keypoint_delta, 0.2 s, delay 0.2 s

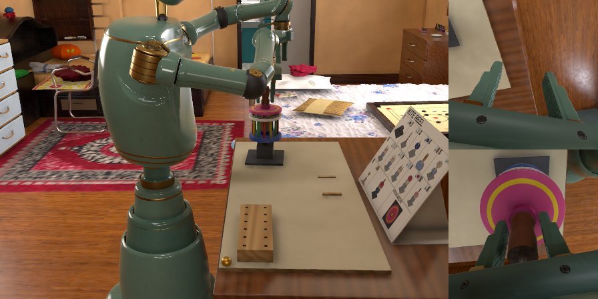R 136 484 1799, 0 100 0, -100 0 -5, 40. L 225 396 2093, 1 100 0, 49 -1 87, 52. Base. Camera 730, -1 35 94, 100 3 0

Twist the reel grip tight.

R500500500460501499540501502 L500500500 B500500500
